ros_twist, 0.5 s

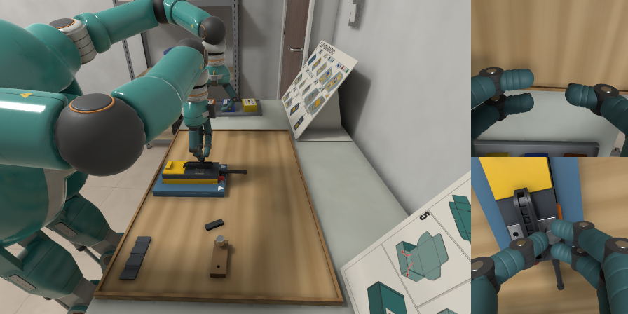R 439 35 90, 1 0 -100, 15 99 0, 1, tips 0 -9 144, 12 9 145, -12 8 145. L 461 258 115, 0 0 -100, -100 0 0, 25, tips 0 21 129, 12 -20 131, -12 -20 130. Base. Camera 553 -517 430, -4 84 -54, 100 4 -2

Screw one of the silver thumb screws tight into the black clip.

right_twist: {linear: {x: -0.003, y: 0.003, z: 0.000}, angular: {x: 0.00, y: 0.01, z: -1.92}}
right_gripper: {position: 0.000}
right_thumb: {thumb_x: 0.000, thumb_y: 0.000, thumb_z: 0.000}
right_index: {index_x: 0.000, index_y: 0.000, index_z: 0.000}
right_middle: {middle_x: 0.000, middle_y: 0.000, middle_z: 0.000}
left_twist: {linear: {x: 0.000, y: 0.000, z: 0.000}, angular: {x: 0.00, y: 0.00, z: 0.00}}
left_gripper: {position: 0.025}
left_thumb: {thumb_x: 0.000, thumb_y: 0.000, thumb_z: 0.000}
left_index: {index_x: 0.000, index_y: 0.000, index_z: 0.000}
left_middle: {middle_x: 0.000, middle_y: 0.000, middle_z: 0.000}
cmd_vel: {linear: {x: 0.000, y: 0.000}, angular: {z: 0.000}}
